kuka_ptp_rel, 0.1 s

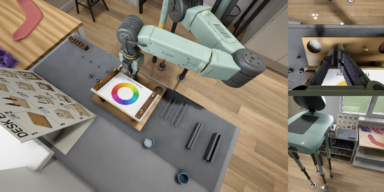R joints -61 94 78 136 79 95 102, 551 -43 834, 0 0 -100, -4 100 0, 6. Torso joints 591. Base. Camera 807 169 1375, -34 -18 -92, -57 82 5

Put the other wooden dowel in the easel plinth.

PTP_REL {A1 0.00, A2 -0.04, A3 0.08, A4 0.01, A5 0.08, A6 -0.04, A7 0.01}
GRIP(19.7)
